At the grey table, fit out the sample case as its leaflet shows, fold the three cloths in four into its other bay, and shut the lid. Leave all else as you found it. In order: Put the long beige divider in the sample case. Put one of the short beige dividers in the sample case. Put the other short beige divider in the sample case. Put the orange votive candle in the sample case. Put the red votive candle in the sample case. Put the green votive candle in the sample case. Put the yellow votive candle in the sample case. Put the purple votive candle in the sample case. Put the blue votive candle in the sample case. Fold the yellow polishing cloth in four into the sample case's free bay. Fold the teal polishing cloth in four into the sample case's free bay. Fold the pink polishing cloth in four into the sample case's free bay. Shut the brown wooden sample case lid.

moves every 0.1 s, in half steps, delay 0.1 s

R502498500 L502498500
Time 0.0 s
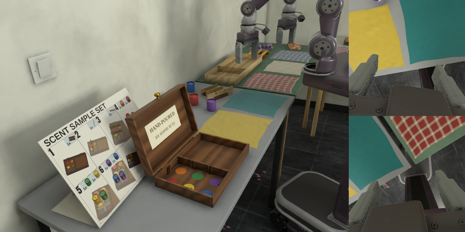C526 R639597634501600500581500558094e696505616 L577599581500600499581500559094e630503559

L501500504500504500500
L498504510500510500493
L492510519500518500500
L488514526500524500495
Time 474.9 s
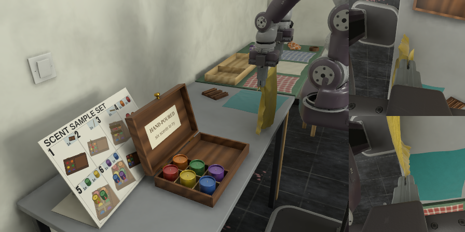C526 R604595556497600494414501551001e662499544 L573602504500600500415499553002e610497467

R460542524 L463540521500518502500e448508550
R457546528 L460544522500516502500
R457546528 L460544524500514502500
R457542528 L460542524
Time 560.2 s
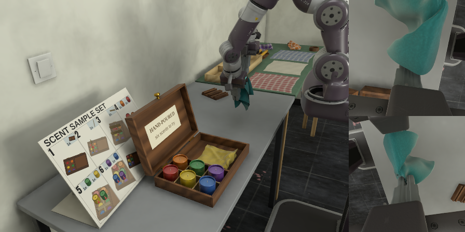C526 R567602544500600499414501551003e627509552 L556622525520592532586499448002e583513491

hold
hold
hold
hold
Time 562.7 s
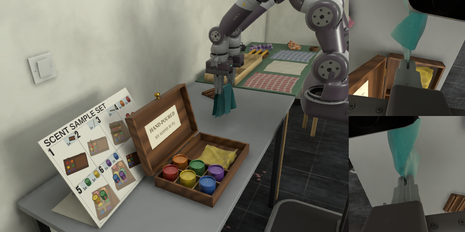C526 R554616551500600498414501551003e613521554 L537614523501600500586500449002e583511497

hold
hold
hold
hold
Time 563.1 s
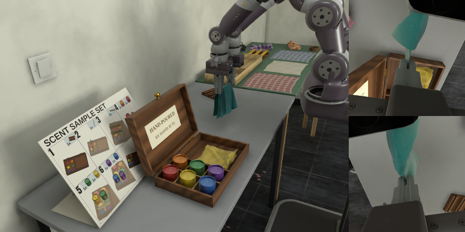C526 R554616551500600498414501551003e613521554 L537614523501600500586500449002e583511497

hold
hold
hold
hold
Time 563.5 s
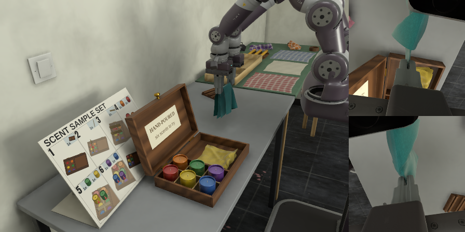C526 R554616551500600498414501551003e613521554 L537614523501600500586500449002e583511497

hold
hold
hold
B500504500
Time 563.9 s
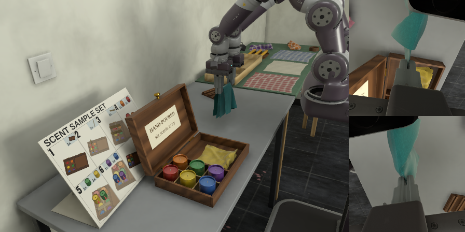C526 R554616551500600498414501551003e613521554 L537614523501600500586500449002e583511497

B500515500
B500529500
B499542500
L497500487 B499552500
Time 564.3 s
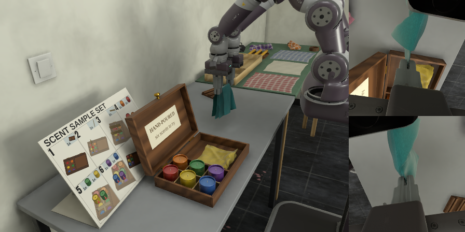C526 R551616546499600498414501551003e608521545 L534614517500600500586500449002e578511487

B499560500
B499564500
B499564500
B499560500
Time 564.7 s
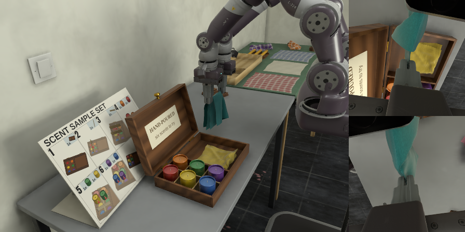C526 R539616525500600498414501551003e598521528 L522614497500600500586500449002e568511471

B499554501
B500546501
B500535500
B500521500
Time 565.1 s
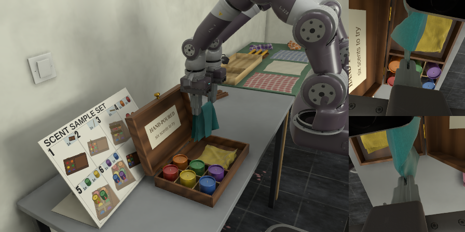C526 R526616503500600499414500551003e585520506 L510614474501600501586500449002e555511448

hold
hold
hold
hold
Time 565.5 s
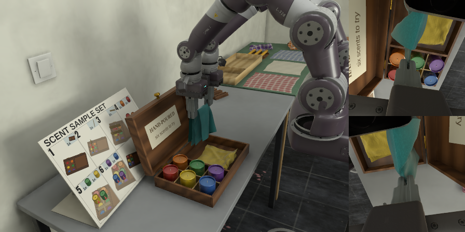C526 R525616501500600498414501551003e584520504 L509614473500600500586500449002e554511446

hold
hold
hold
hold
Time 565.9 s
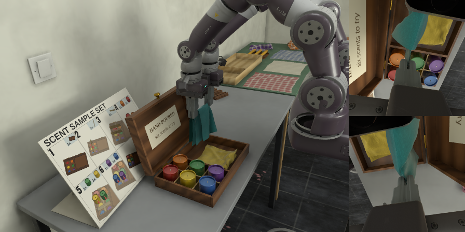C526 R525616500500600499414501551003e584521504 L508614472501600501586500449002e554511446

hold
hold
hold
hold
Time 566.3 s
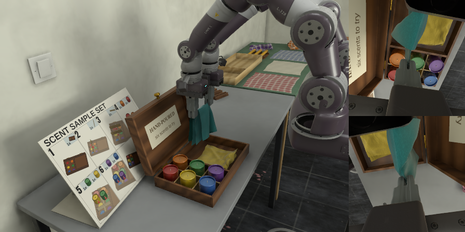C526 R525616501500600498414501551003e584521504 L508614472501600500586500449002e554511446

hold
hold
hold
hold
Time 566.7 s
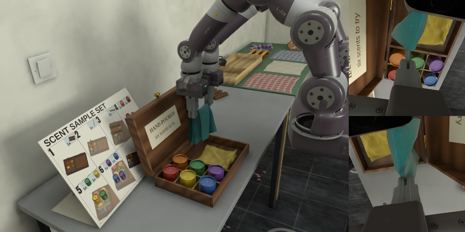C526 R525616501500600498414501551003e584521504 L508614472501600500586500449002e554511446

hold
hold
R493508505 L493508505
R484518509 L483520511
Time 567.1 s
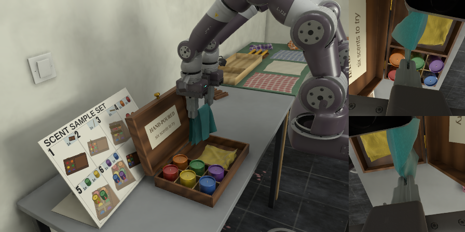C526 R525616501500600498414501551003e583521504 L508614472500600500586500449002e553512446

R476526515 L476528515
R474532517 L474534515
R481538512 L481538512
R488542508 L488542508
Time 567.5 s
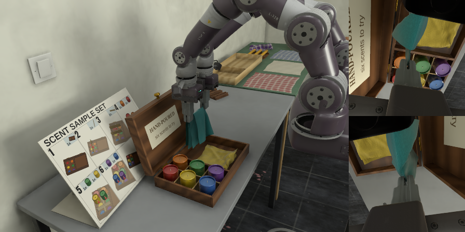C526 R520622503500600498414501551003e579526505 L503620475501600500586499449002e549516449

R502542500 L502542500
R514540493 L514540493
R530532484 L528530486
R539522480 L537522479
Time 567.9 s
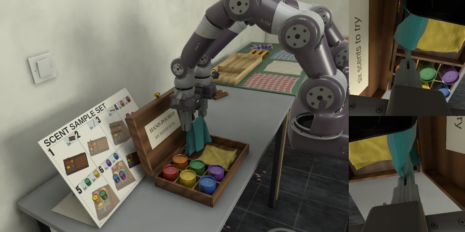C526 R520631503500600498414501551003e576531505 L503629475501600500586500449002e545521452

R542518476 L542520476
R540522478 L542524476
R535528481 L535528479
R533532480 L533532480
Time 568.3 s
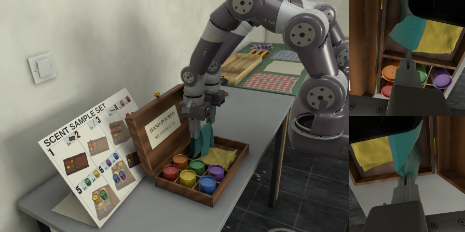C526 R528637498500600499414500551003e578530502 L512635470500600501586500449002e546521450

R535532481 L532532482
R532530482 L532532482
R532532482 L533534480
R532534482 L531534480
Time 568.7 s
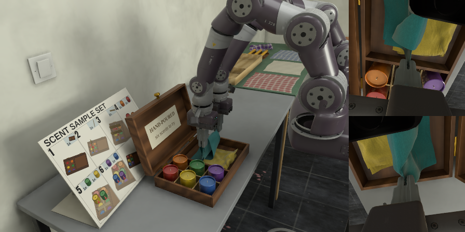C526 R535644494500600499414500551003e578531499 L518643466501600501586500449002e546523451

R532536482 L530536482
R530534484 L530536484
R530534484 L530536484
R528532486 L528534484
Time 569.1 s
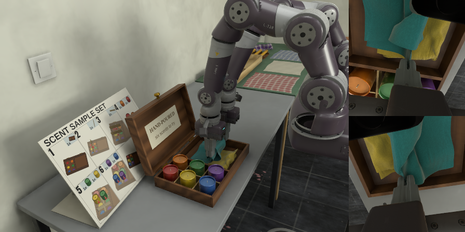C526 R541651491500600499414500551003e578535496 L524651463501600501586500449002e544528452

R523528487 L523528487
R519522490 L519520490
R516514493 L516512491
R513506495 L511506494
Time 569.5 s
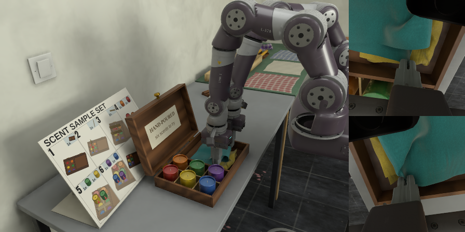C526 R545657488500600499414500551003e577537495 L528656460501600501586500449002e543531452

R509500496 L507502495
hold
hold
hold
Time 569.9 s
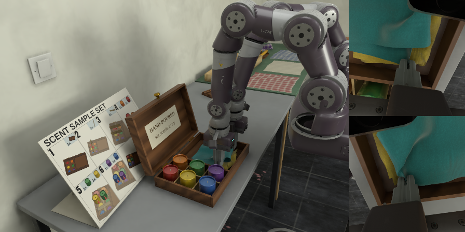C526 R546658488500600499414500551003e577537494 L529657459501600501586500449002e542531452

R506496499 L506494499
R511494496 L511492496
R514492493 L514492493
R514494493500500500510 L514496493500500500510
R513498495500500500509 L514498493
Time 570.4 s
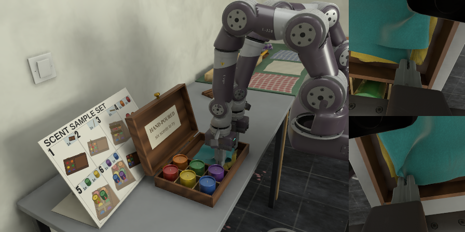C526 R548657486500600499414500551004e578536493 L531656458501600501586500449003e544530451

R513500495500500500508 L513498495500500500509
R511500494 L511500494
R511498496 L510498494
R509490498 L507490495
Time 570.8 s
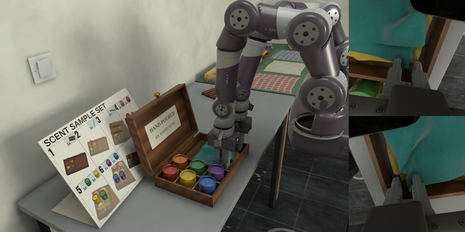C526 R550657485500600499414500551021e579536492 L533656457501600501586500449021e545530450

R504480499 L506482499
R500470500 L502474502
R499462504500500500503 L499466504500500500503
R505454513 L502460509
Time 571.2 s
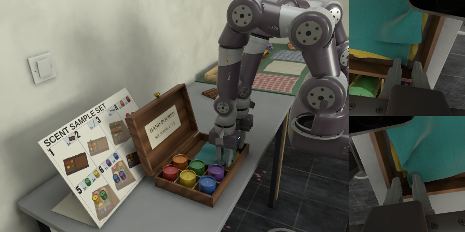C526 R551654485500600499414500551021e581533492 L534653457501600501586500449021e546527450

R511450525 L507456516
R517452534 L509454523
R522456542500500500504 L513454525498500500504
R525458544 L515458526
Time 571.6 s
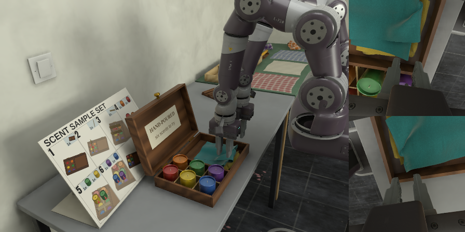C526 R552644490499600499414500551024e586525496 L534644459500600501586500449024e552520449

R523458544 L513460525500500500500
R522462540 L511462523
R520468533 L512466519
R515476524 L509474516
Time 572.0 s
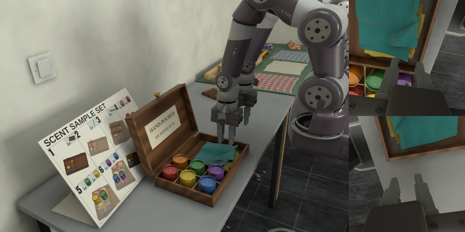C526 R557635499499600498414500551028e594516503 L537635465500600500586500449028e560513449

R510482519500500500503 L508482512500500500503
R508490510 L505490505
R503494503
L502498500
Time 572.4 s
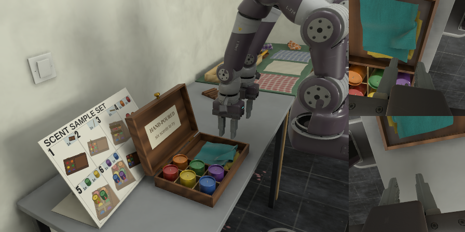C526 R559632502499600498414500551031e596515505 L538632467500600500586500449031e562512448

hold
hold
hold
R503500507500502500500 L502498502500492500500
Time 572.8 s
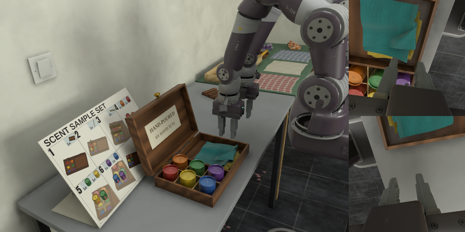C526 R559631502499600498414500551031e596515505 L538632467500600500586500449031e562512448

R503500513 L503498505500482500500
R504500519500504500500 L506498510500474500500
R504498521 L506498511500468500500
R505498524500504500500 L505498513500462500500
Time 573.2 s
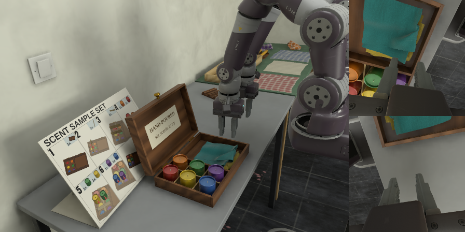C526 R559632506499600498415501553031e596515507 L538632469500600500594500465031e562512449

R505500526502504500500 L508498512500460500500
R504500528502504500500 L508498512502462500500
R503500525500504500500 L508498512502462500500
R503498525500506500500 L508498512500462498500
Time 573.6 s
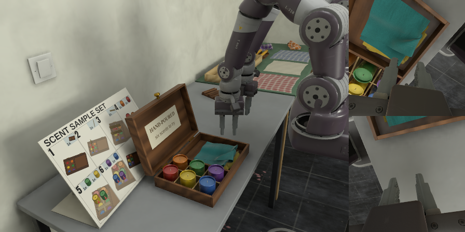C526 R559632511499600498416500555031e596515509 L539632471500600501599500489031e563512450

R505498526 L505498513500462498500
R505498526500504500500 L505498513500462500500
R505500526500504500500 L505496513500460500500
R503500525502504500500 L508496512500460500500
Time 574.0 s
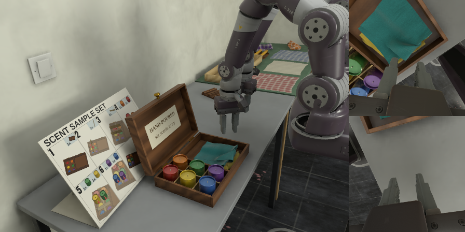C526 R560632517499600498419501558031e597515512 L540631475500600500598500521031e563512452

R503500525502504500500 L508498512500462500500
R505498526500506500500 L505498513502462500500
R505498526 L505498513502462500500
R503498525502504500500 L505496513500462500500
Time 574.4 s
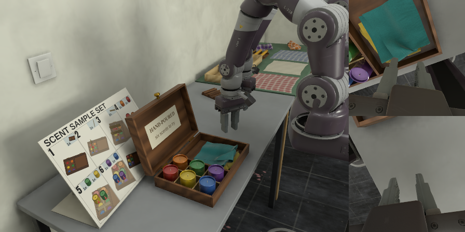C526 R560632522499600498420501561031e597515515 L541631477500600501590500545031e564512453

R503500525502504500500 L508496512500462500500
R505500526500504500500 L508498512500460500500
R505500526500504500500 L506498511500460498500
R503498525502504500500 L505498513500462498500
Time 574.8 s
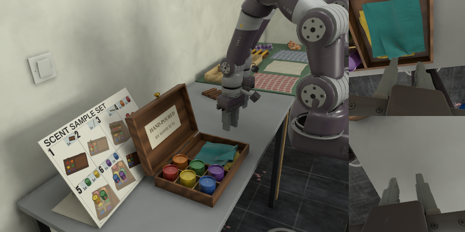C526 R560632527499600498422501563031e597515518 L542631480499600500573500568031e565512455

R503498525502504500500 L506498511500462500500
R503500523500506500500 L508498512500462500500
R504500521 L508498512502462500500
R504500519500504500500 L507498514502462500500
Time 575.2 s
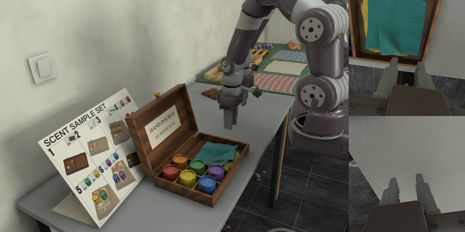C526 R561632533499600498424501565031e597516520 L543631483500600500552500586031e565513456

R502498517502504500500 L505498513500460500500
R502498517502504500500 L507498514500460500500
R502500517 L507498514500462500500
R503500515500504500500 L507498514500462500500
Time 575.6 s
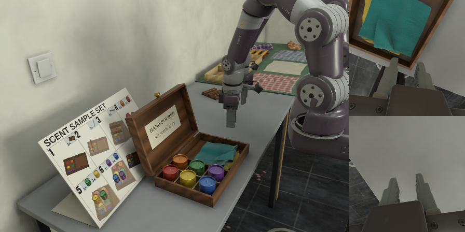C526 R561633537499600499426500567031e597516523 L544631486499600500522500598031e566513458

R503500515 L507500514500462500500
R502498517500504500500 L508500512502462500500
R502500517500504500500 L506498511502462500500
R503500515 L505498513500462500500
